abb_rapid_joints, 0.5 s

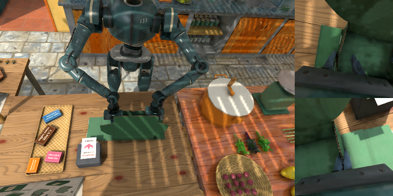R joints 62 22 -99 83 33 -59 79, 533 -71 22, 50 3 -86, 6 -100 0, 3. L joints 62 39 -90 94 53 -62 67, 500 161 55, 29 -8 -95, 6 -99 10, 45. Torso joints 486. Base. Camera 991 22 1023, -57 10 -81, 0 99 12
T_ROB_R: MoveAbsJ [61.8,22.0,-99.2,83.0,32.5,-58.8,79.4], vmax, fine, tool0;
T_ROB_R: g_MoveTo 2.7;
T_ROB_L: MoveAbsJ [62.1,39.4,-90.2,94.1,53.1,-61.8,67.4], vmax, fine, tool0;
T_ROB_L: g_MoveTo 45.2;
Set_torso [486.0];
Set_base [0.0,0.0,0.0];

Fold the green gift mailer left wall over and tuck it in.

T_ROB_R: MoveAbsJ [61.6,21.3,-99.4,82.1,32.6,-59.2,79.6], vmax, fine, tool0;
T_ROB_R: g_MoveTo 0.1;
T_ROB_L: MoveAbsJ [59.5,36.7,-93.0,91.7,42.3,-62.2,72.0], vmax, fine, tool0;
T_ROB_L: g_MoveTo 34.2;
Set_base [0.1,0.0,0.0];
